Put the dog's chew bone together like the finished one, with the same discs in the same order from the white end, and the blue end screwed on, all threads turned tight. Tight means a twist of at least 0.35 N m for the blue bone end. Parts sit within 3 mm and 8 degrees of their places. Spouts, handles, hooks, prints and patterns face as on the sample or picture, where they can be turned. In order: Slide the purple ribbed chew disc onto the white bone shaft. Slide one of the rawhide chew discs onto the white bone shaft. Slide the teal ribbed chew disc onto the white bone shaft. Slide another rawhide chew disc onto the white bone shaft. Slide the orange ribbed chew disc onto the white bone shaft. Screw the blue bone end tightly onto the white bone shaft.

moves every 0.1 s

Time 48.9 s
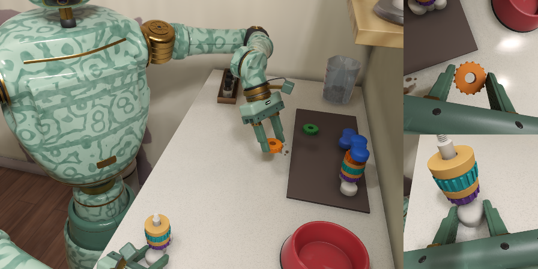C535 R475663369544542579587500451039e390626362 L548637430533587463425500434050e544601520

L447488455500516500500
L447489455499517501500
L447491456499517501500
L446492456499516500500
L446492456500516500500
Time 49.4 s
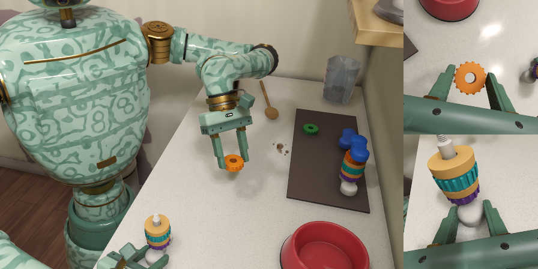C535 R475663368544542579587500451039e390626362 L517631404519587454408500462050e546604490

L446493456500516500500
L446493456499517500500
L447493456499517501500
L447494457499516501500
L450496459499515501500
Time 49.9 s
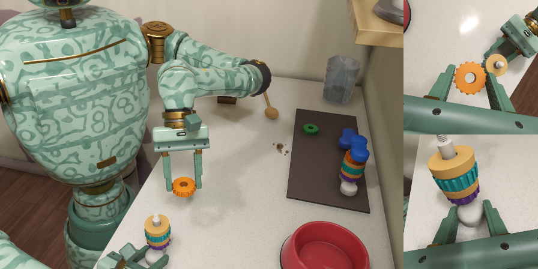C535 R475663368544542579587500451039e390626362 L489628381505587451400500491050e535603460

L455499464499514500500
L469507475499510500500
L483513486499505501500e487517488
L494510495499502501500
L499504499
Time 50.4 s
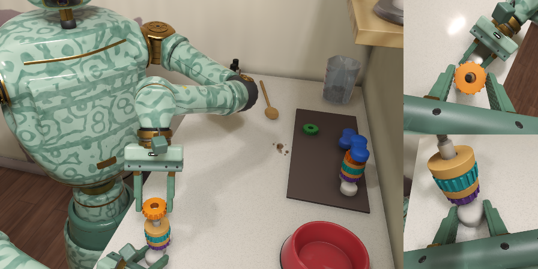C535 R475663368544542579587500451039e390626362 L477632371498587450400500503050e525608448

hold
L500500501
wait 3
L501500502
hold
L500499501
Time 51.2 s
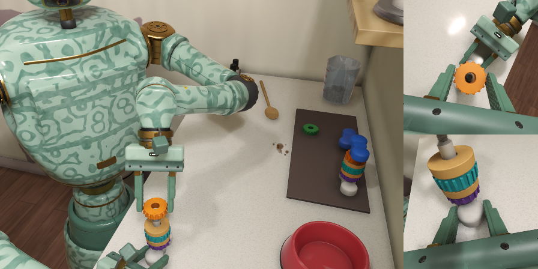C535 R475663368544542579587500451039e390626362 L477632372498587450400500503050e526608448

hold
hold
L499505500
L499511500
L499514500
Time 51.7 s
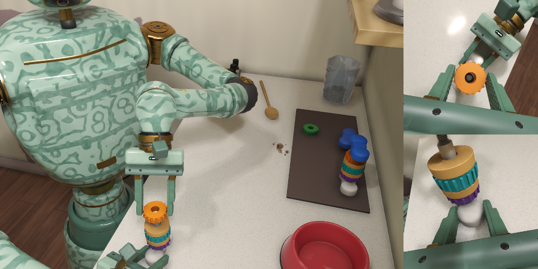C535 R475663368544542579587500451039e390626362 L477635371498587450400500503050e525610448

L500514500
L500513501
L500512501
L500507501
hold
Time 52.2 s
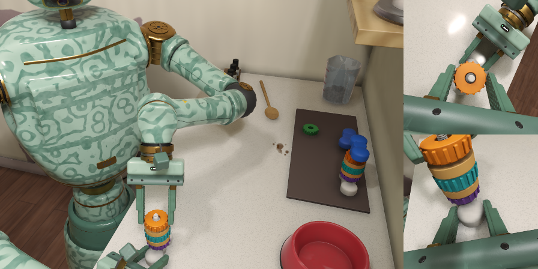C535 R475663368544542579587500451039e390626362 L477641371498587450400500503050e525614449

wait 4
L499499500
hold
hold
hold
L500499501500500500515
hold
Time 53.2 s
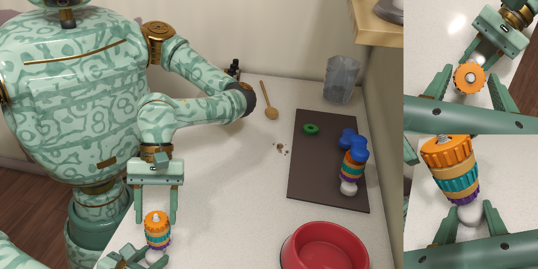C535 R475663368544542579587500451039e390626362 L477641371498587450400500503065e525614449

hold
hold
L499496506
L500488516
L507480528500495500500
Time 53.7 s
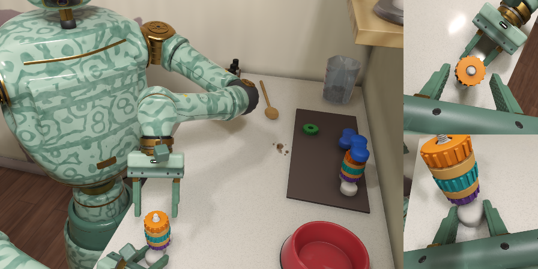C535 R475663368544542579587500451039e390626362 L478638376499587450400500503065e527612451

L518477541502486500500
L531482545504474500540
L543492542505463501540
L549501537506457502525
L552504536506455502500
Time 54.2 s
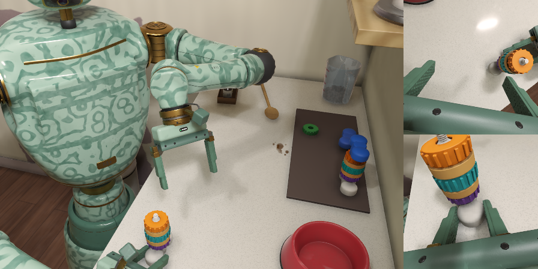C535 R475663368544542579587500451039e390626362 L495633394519589459411499455110e538597463

L552504536506455503500
L551504536505454504500
L550504536504454504500e509484527
L549504536504454504500
L548504536503454505500
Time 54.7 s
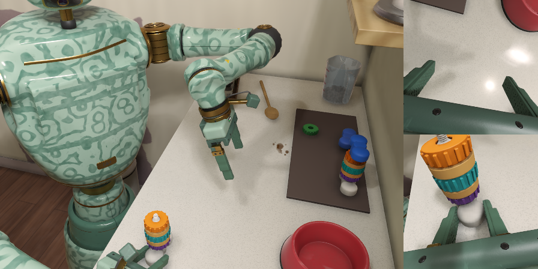C535 R475663368544542579587500451039e390626362 L523635414533594493480500402110e543586477

L547503536501454505500
L546503536500455505500
L545504535499455505500
L545504534498455505500
L545504533498455504500
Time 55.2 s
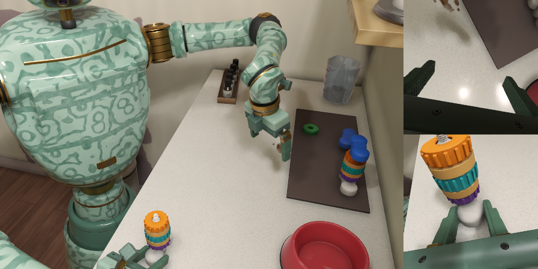C535 R475663368544542579587500451039e390626362 L548638432519597514559500419110e546583494

L545504532497456503500
L544505531496456503500
L544505531495456502500
L545505531495456501500
L545505530495456500500
